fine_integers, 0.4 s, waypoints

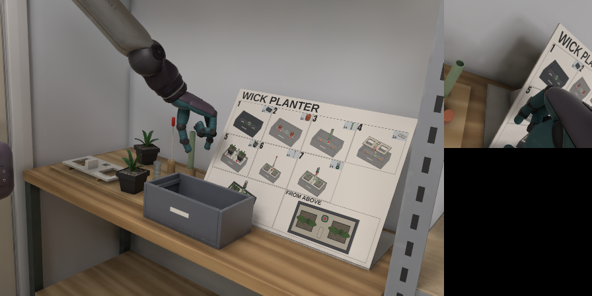R 594 -172 140, 4 -8 -100, 76 -65 8, 19, tips 15 23 124, 15 70 126, 7 43 74, -10 40 66, -21 39 59. Base. Camera -313 -588 410, 90 35 -26, 38 -92 7
59427,-17168,13992,27739,12699,31,1896,1510,2294,12435,1525,7032,12579,663,4348,7412,-965,4026,6574,-2115,3924,5930,0,0,0

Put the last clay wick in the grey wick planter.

66150,-11210,11129,27986,13107,1610,1862,1529,2279,12438,1515,7051,12528,659,4353,7380,-969,4016,6571,-2090,3929,5939,-15,-5,1
